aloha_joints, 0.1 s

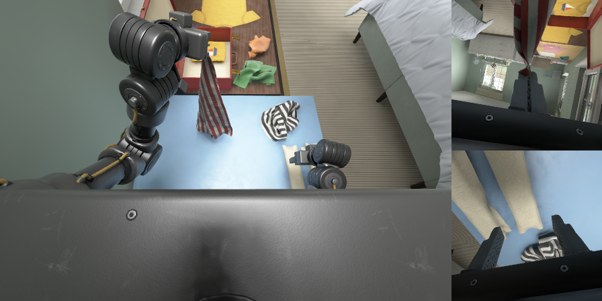R joints -12 -7 13 123 0 -95 -15, 370 -302 931, 26 0 -96, 0 100 0, 69. L joints 36 0 -33 134 11 -105 9, 544 61 1322, 82 -31 -48, 35 94 0, 2. Torso joints 946. Base. Head 0 66. Camera 110 0 1618, 41 0 -91, 0 -100 0
[0.630, -0.001, -0.569, 2.340, 0.191, -1.833, 0.158, 0.01, -0.203, -0.117, 0.227, 2.144, 0.003, -1.661, -0.255, 0.63, 0.946, 0.000, 0.000, 0.000, -0.001, 1.153]

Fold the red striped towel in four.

[0.630, 0.001, -0.567, 2.347, 0.191, -1.826, 0.154, 0.00, -0.203, -0.115, 0.224, 2.144, 0.002, -1.662, -0.251, 0.63, 0.946, 0.000, 0.000, 0.000, -0.002, 1.153]
